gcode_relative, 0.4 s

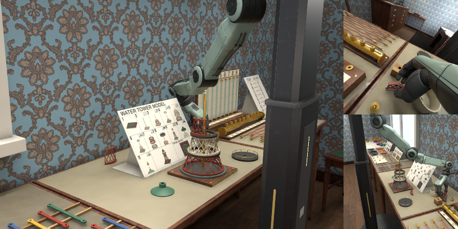R 511 -411 827, 11 -25 -96, -99 -7 -9, 24, tips 19 35 149, 31 77 150, 8 78 150, -13 49 79. Base. Camera -502 1256 1348, 57 -79 -22, -81 -59 1

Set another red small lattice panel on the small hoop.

G91 G1 X-0.7 Y-0.3 Z-1.7 A0.0 B0.0 C0.0 S20.9
M100 (thumb) -0.1 2.2 0.0
M100 (index) 0.0 -3.1 0.0
M100 (middle) 0.0 -2.1 0.0
